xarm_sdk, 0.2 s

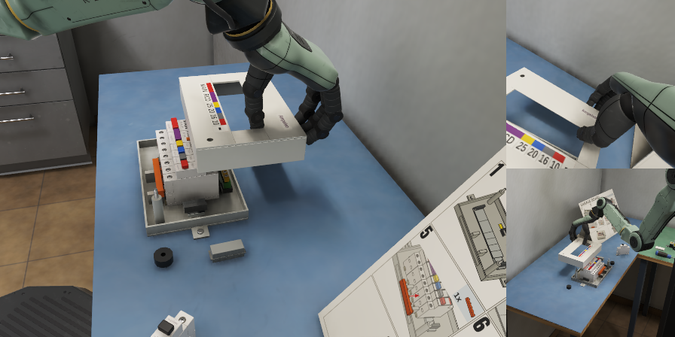R 278 -542 145, 8 15 -99, 70 -71 -5, 46, tips 21 22 149, 27 87 150, 5 86 150, -16 86 145. Base. Camera -196 -732 451, 71 35 -61, 46 -89 3
arm.set_servo_cartesian([278.4, -542.0, 145.3, -177.1, -9.3, 43.8])
arm.set_gripper_position(339)
arm.move_thumb(21.2, 21.5, 148.7)
arm.move_index(27.4, 86.9, 150.0)
arm.move_middle(4.6, 86.4, 149.7)
arm.move_ring(-16.3, 85.5, 145.4)
base.move(0.0, 0.0, 0.0)

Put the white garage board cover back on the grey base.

arm.set_servo_cartesian([240.4, -500.7, 133.3, -176.5, -10.0, 43.3])
arm.set_gripper_position(231)
arm.move_thumb(22.2, 71.5, 130.7)
arm.move_index(26.9, 57.8, 141.0)
arm.move_middle(5.7, 70.4, 144.9)
arm.move_ring(-15.4, 78.5, 143.5)
base.move(0.1, 0.0, 0.0)
